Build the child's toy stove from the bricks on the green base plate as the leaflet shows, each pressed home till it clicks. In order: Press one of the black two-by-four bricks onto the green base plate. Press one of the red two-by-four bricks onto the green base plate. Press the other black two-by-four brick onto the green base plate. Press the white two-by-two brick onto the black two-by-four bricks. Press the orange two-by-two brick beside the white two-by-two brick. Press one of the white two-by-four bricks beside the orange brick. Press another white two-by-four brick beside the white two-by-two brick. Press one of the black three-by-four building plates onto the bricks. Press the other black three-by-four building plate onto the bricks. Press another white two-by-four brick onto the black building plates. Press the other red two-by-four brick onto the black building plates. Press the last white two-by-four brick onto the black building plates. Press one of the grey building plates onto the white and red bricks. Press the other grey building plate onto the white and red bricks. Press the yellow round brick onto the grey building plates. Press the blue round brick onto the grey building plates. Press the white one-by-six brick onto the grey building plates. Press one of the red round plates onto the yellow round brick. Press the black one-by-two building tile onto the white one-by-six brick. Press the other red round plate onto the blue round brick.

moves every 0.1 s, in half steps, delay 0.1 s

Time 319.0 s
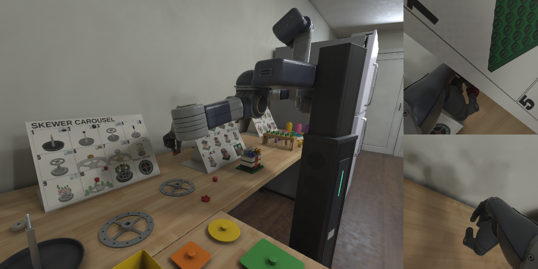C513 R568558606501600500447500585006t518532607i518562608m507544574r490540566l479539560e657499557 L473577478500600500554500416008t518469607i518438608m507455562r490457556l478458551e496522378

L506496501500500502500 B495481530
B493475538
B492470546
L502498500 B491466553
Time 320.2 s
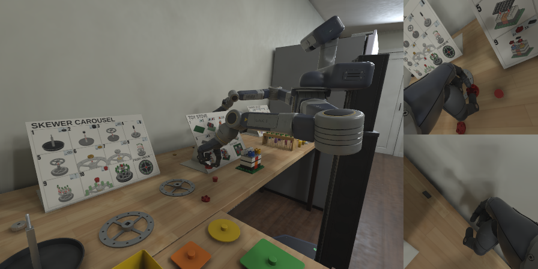C513 R532558589500600500411500545006t518532607i518562608m507544574r490540566l479539560e634499591 L515577431500600500589501455008t518469607i518438608m507455562r490457556l478458551e582522356

B489450578
B489452576
B489454573
B490457568
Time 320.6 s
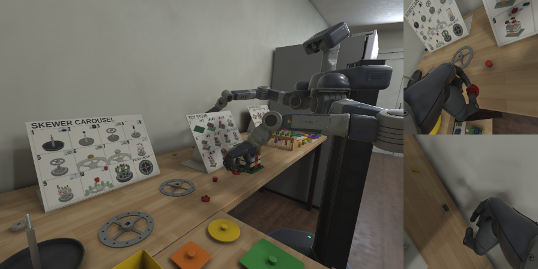C513 R519558576500600500403500523006t518532607i518562608m507544574r490540566l479539560e618499603 L541576418499600500598501478008t518469607i518438608m507455562r490457556l478458551e624522362

B490460563
B491463557
B492468551
B493473544
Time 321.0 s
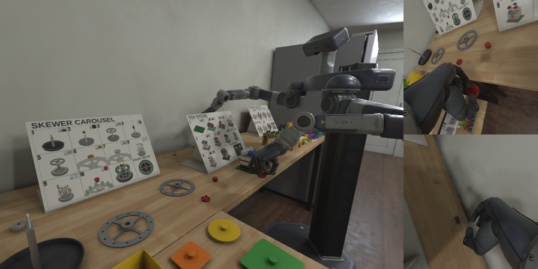C513 R512558564500600500400500504006t518532607i518562608m507544574r490540566l479539560e603499609 L563576413499600500600501497008t518469607i518438608m507455562r490457556l478458551e656522374

B494477536
B495482527
B496489518
B498495509
